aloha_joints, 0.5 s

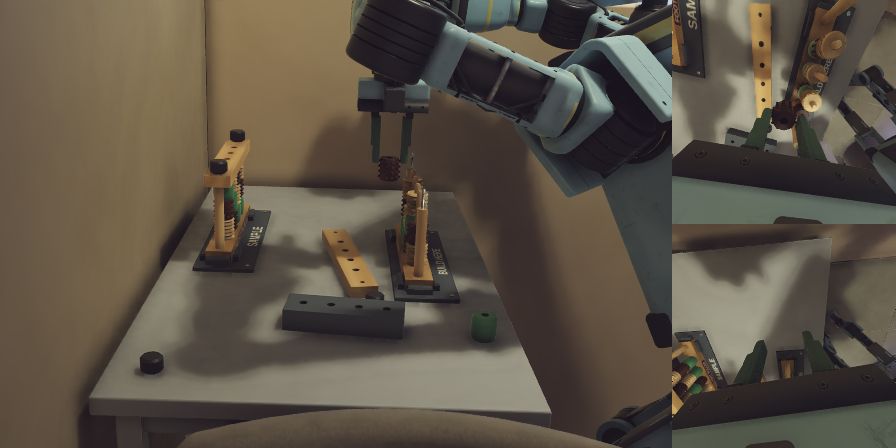R joints 138 3 -100 55 -70 93 -89, 606 -20 221, 0 1 -100, -65 -76 -1, 50. L joints -18 121 61 122 112 -87 9, 414 279 201, 0 0 -100, -75 -66 0, 35. Torso joints 367. Base. Camera -374 1301 504, 63 -71 -31, -74 -67 3
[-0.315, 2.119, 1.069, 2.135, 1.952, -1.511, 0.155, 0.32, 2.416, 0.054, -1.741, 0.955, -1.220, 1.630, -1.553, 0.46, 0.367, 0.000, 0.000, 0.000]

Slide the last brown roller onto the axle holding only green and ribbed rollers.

[-0.356, 2.326, 1.127, 2.120, 2.013, -1.418, 0.315, 0.20, 2.413, 0.053, -1.742, 0.956, -1.220, 1.628, -1.553, 0.46, 0.368, 0.000, 0.000, 0.000]
